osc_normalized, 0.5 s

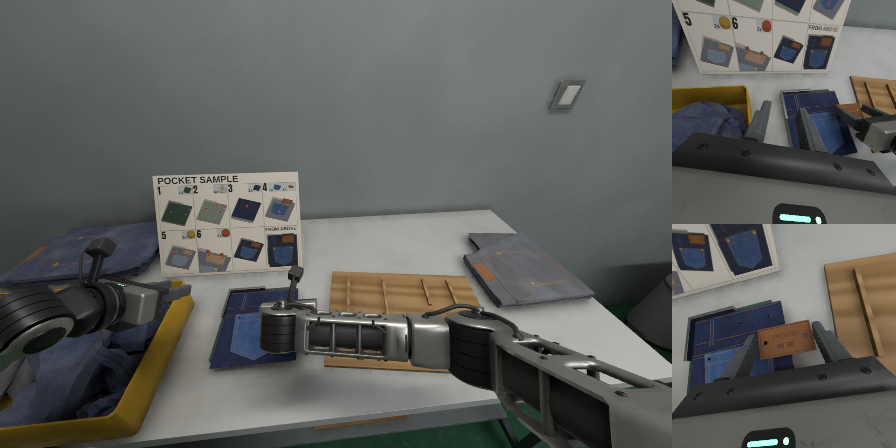R 527 13 859, 74 -8 -67, -10 -99 0, 75. L 515 240 976, 73 -31 -61, -39 -92 -1, 36. Base. Camera 127 -16 1361, 81 -15 -57, -18 -98 0

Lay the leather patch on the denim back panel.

[0.112, 0.145, -0.033, 0.007, 0.000, 0.026, -0.29, 0.000, 0.000, 0.000, 0.000, 0.000, 0.000, 0.35, 0.000, 0.000, 0.000]
